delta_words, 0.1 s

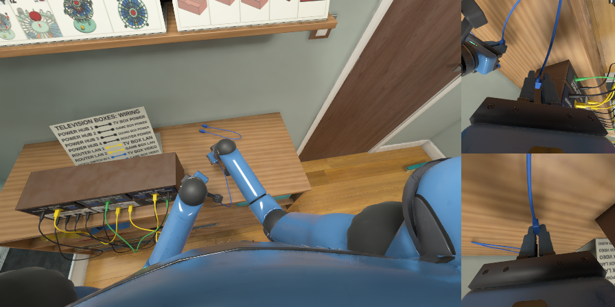R -77 781 457, -27 90 35, -81 -1 -58, 10. L -139 682 288, -17 86 49, -61 30 -74, 17. Base. Camera 833, 0 85 53, 100 0 0

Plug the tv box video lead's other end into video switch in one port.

R right 8 up 46 near 14 cw 4 tipleft 1 close 10 L left 10 up 29 near 3 tipnear 2 cw 9 tipleft 3 close 17 B500500500
